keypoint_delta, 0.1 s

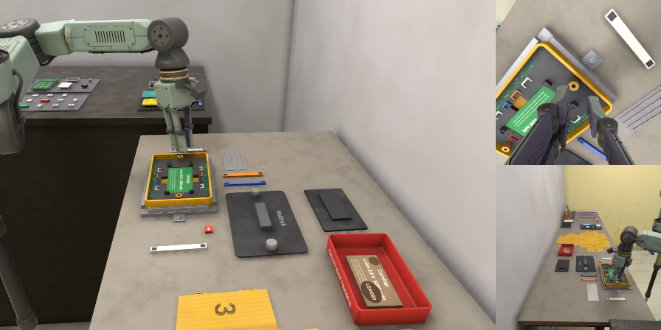R -140 386 827, 10 99 -9, 62 1 79, 20. Base. Camera 459, 2 47 88, 100 -3 0

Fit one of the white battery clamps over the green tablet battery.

R502504534504502509479502522 B500500500
